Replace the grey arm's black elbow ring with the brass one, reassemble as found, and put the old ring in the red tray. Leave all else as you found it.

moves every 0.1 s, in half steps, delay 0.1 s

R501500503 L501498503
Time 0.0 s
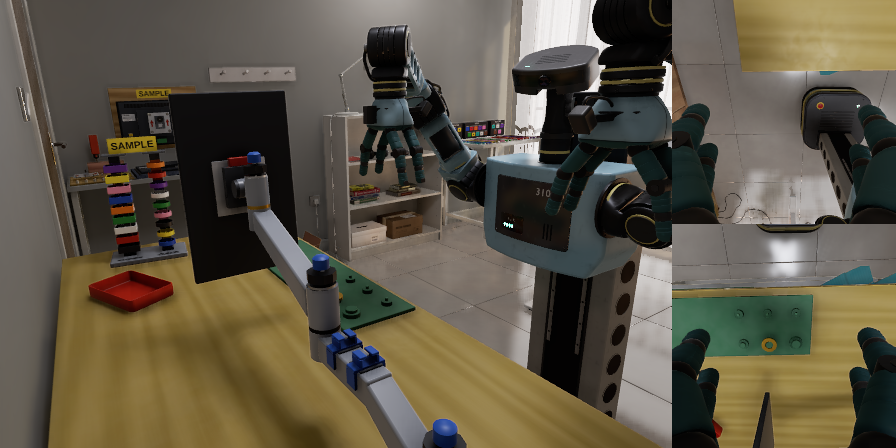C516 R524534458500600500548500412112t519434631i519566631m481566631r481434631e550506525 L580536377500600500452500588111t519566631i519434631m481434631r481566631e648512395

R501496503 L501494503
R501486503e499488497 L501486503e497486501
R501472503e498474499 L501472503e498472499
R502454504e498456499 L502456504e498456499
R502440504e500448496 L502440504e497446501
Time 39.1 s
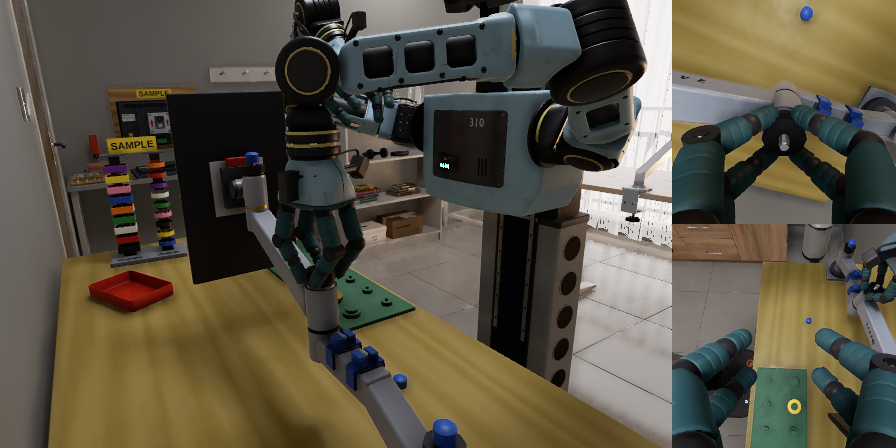C516 R512505438535576445416500446048t519468631i519532631m481532631r481468631e480498535 L493548372500600499576500435008t519513629i519488629m481488630r481511629e570490380

hold
Lt500493497i500511495m500512494r500489495
L501498503500502500500t500498499i500504498m500504498r500496498
L501498503500506500500t500501500i500499500m500499500r500501500
L501498503500520500500t500503500i500497500m500497500r500503500
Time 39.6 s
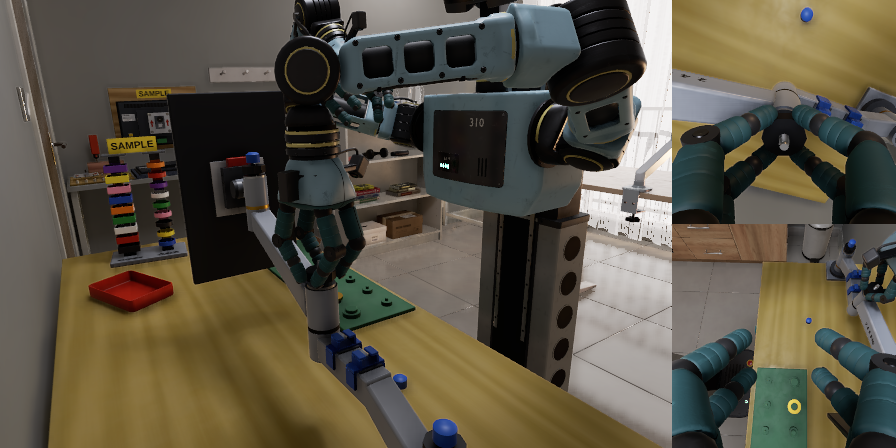C516 R512505438535576445416500446048t519468631i519532631m481532631r481468631e480498535 L494548372500600500576499435011t519514630i519487630m481487630r481513630e570490380

L502498501499540502500t500505500i500495500m500495500r500504500
L502498501500574500500t500512501i500487501m500487501r500513501
L502498501500604500500t500512501i500487501m500488501r500514501
L503498502500626500500t500507501i500491501r500510501e498510496
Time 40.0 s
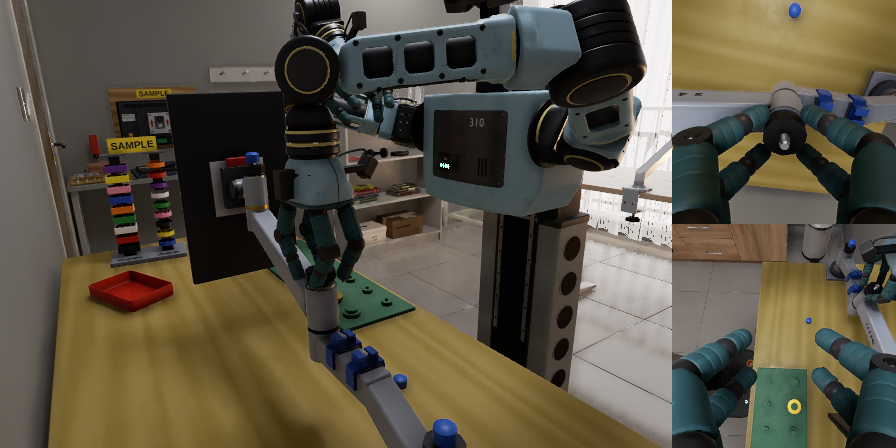C516 R512505438535576445416500446048t519468631i519532631m481532631r481468631e480498535 L493548372500600500558500418028t519523630i519479630m481479631r481521631e570491380

L503500502500636500500i500497500m500496500r500504500
L503500502500640500500i500499500m500499500
L502498501500642500500
L502498501498642499500
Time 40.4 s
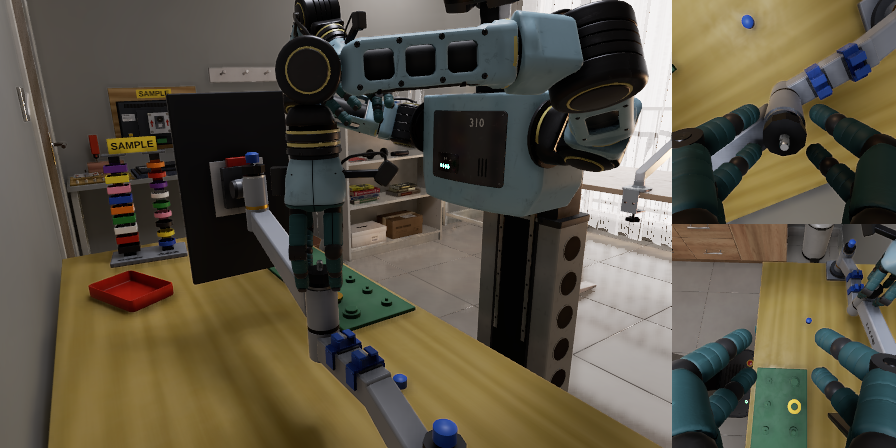C516 R512505438535576445416500446048t519468631i519532631m481532631r481468631e480498535 L494548372500600500489500401038t519527631i519473631m481473631r481528631e570492379

L502498501498642499500
L502500501498642499500
L502500501500642500500e497510498
L502500501500642500500
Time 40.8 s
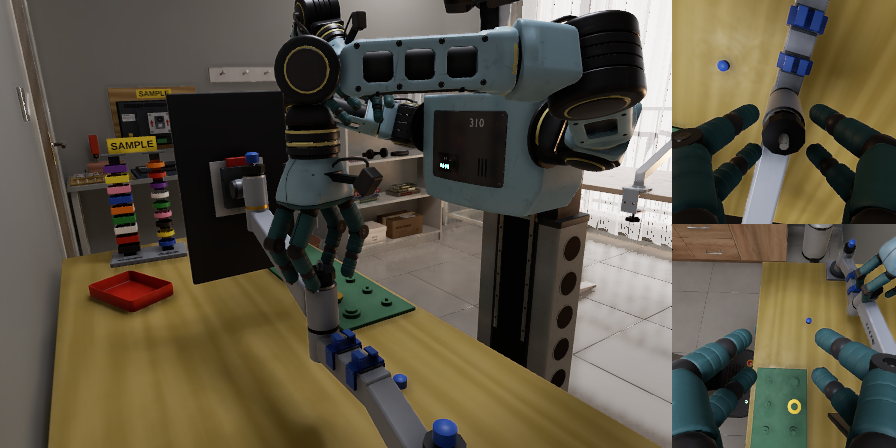C516 R512505438535576445416500446048t519468631i519532631m481532631r481468631e480498535 L493548372500600500423500437038t519527631i519473631m481473631r481528631e570495378

L502498504500642500500
L502498504500642500500
L502498504498642499500
L502498501498642499500
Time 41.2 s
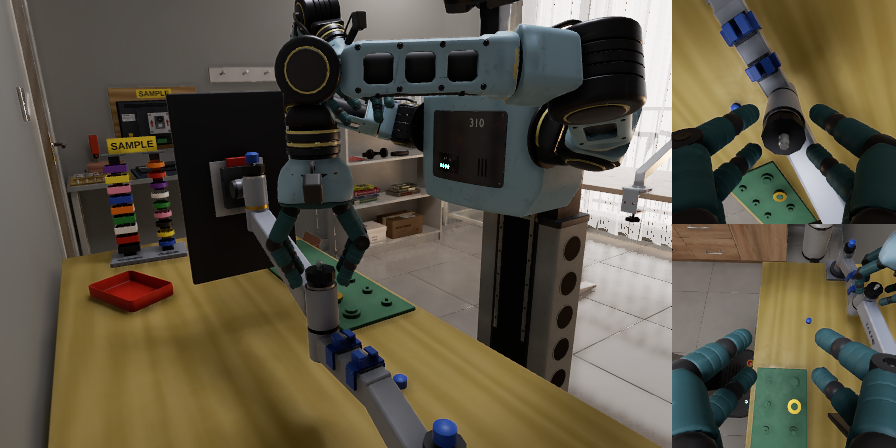C516 R512505438535576445416500446048t519468631i519532631m481532631r481468631e480498535 L494548372500600500400500508038t519527631i519473631m481473631r481528631e570496377

L502498501500642500500
L502498501500642500500e496506500
L502500501500642500500
L502500501500642500500
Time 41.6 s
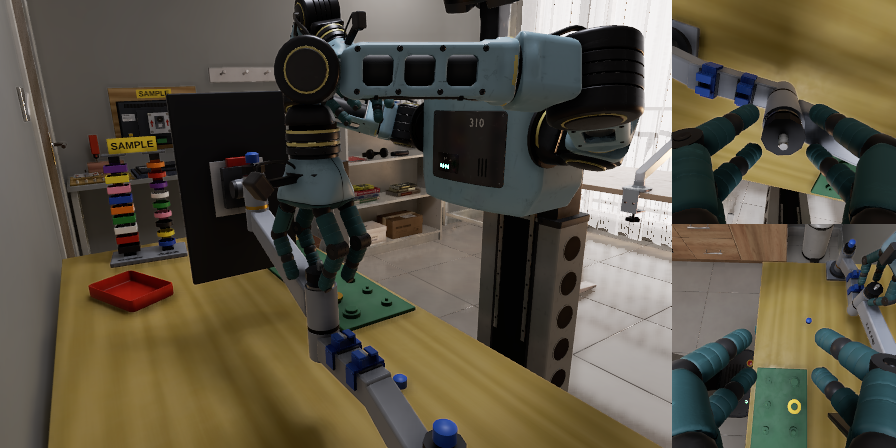C516 R512505438535576445416500446048t519468631i519532631m481532631r481468631e480498535 L494548372500600500434500575038t519527631i519473631m481473631r481528631e570498376

L502498501498642499500
L502498501498642499500
L502498501500642500500
L503500502501642498500
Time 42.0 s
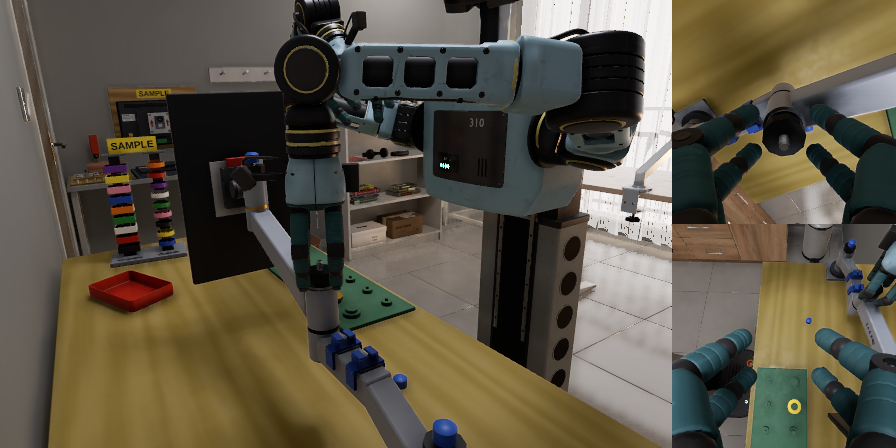C516 R512505438535576445416500446048t519468631i519532631m481532631r481468631e480498535 L493548372500600499505501600038t519527631i519473631m481473631r481528631e570499376

L503500502501638498500t499494500i500505500m500506500r500495500
L502498501498624499500t499488500i500511500m500512500r500489500e493500503
L501498503500604500500t500488500i500511500m500512500r500489500
L501498503500570500500t500497499i500505499m500505499r500495499
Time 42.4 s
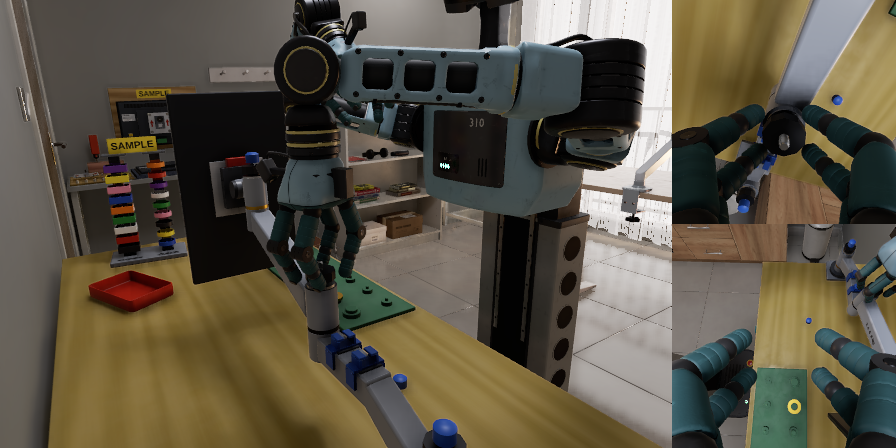C516 R512505438535576445416500446048t519468631i519532631m481532631r481468631e480498535 L494548372500600500570500572023t518519631i519479631m481480631r481521631e570501376

Lt500487495i500520492m500520492r500480492
L502500501500500500500t500497499i500504499m500505499r500495499
L502498501500464500500t500488496i500517493m500518492r500482493
L503498502500424500500t500483492i500526486m500527485r500472485
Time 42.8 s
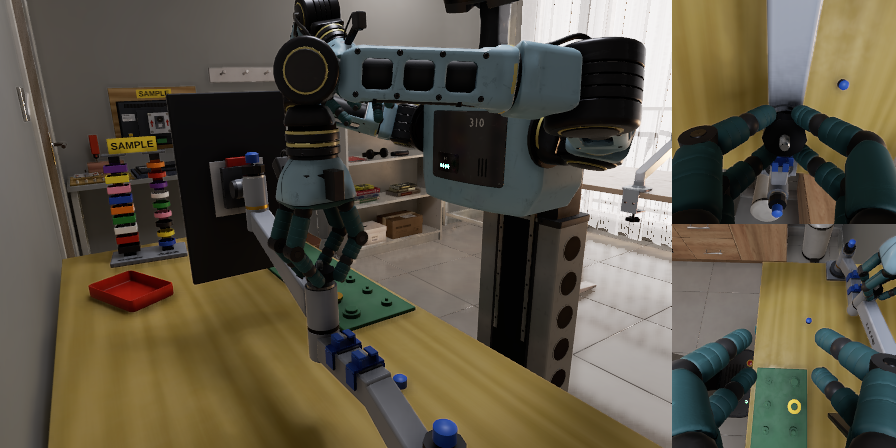C516 R512505438535576445416500446048t519468631i519532631m481532631r481468631e480498535 L493548372500600500582500557011t519514630i519486630m481486630r481515630e570500376

L503498502499390502500i500525487m500526485r500474486
L503498502499366502500t500487494i500522489m500522488r500478489
L503498502499356502500m500523488r500477488
L501498503500352500500t499486494i500524488m500524487r500475487
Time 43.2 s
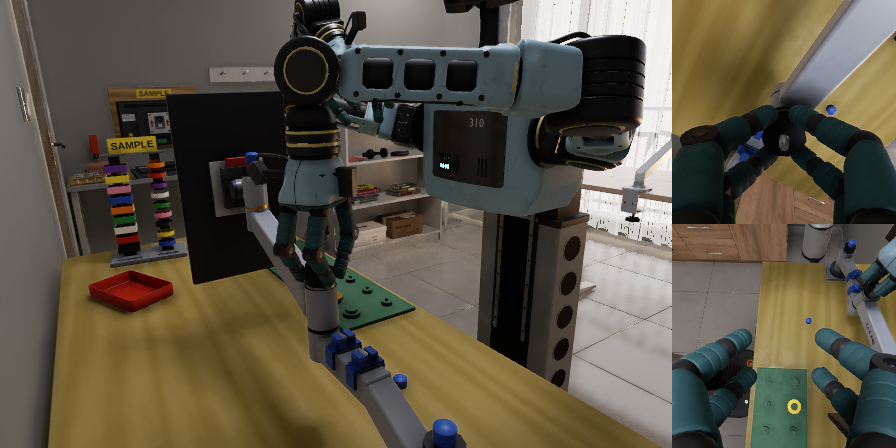C516 R512505438535576445416500446048t519468631i519532631m481532631r481468631e480498535 L494548372500600500538500592007t519511629i519487629m481488629r481514630e570500376

L501498503500350500500t499485493i500525486m500526486r500474486e496492507
L501498503500350500500i500524487m500525486r500475486
L501498503499350502500t500486494i500523488m500524487r500476488
L502498504499350502500
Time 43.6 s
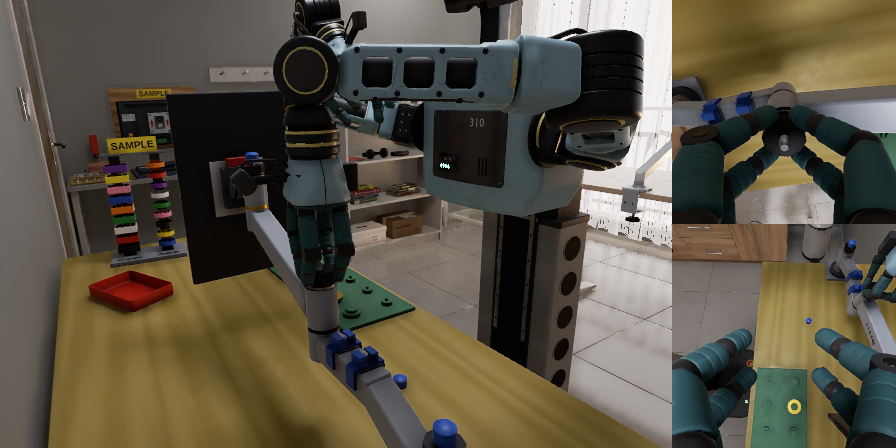C516 R512505438535576445416500446048t519468631i519532631m481532631r481468631e480498535 L494548372500600500460500592007t519511629i519488629m481488629r481513630e570499376

L502498504499350502500t500488494i500522489m500523488r500477488e498488506
L502498504501350503500t499488495i500521490m500522489r500478489
L501498503501350503500t499489495i500520490m500521489r500479490
L501498503502352501500r500480490
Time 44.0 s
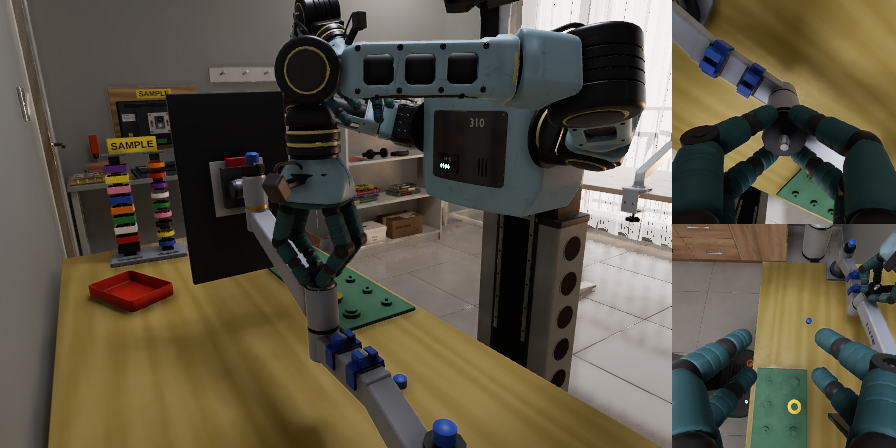C516 R512505438535576445416500446048t519468631i519532631m481532631r481468631e480498535 L494548372500600500406500534007t519511629i519487629m481488630r481513630e570497377

L501498503500350500500i500519491m500520490
L501498503500350500500e496486510
L501498503500350500500
L501500503500350500500t500490495
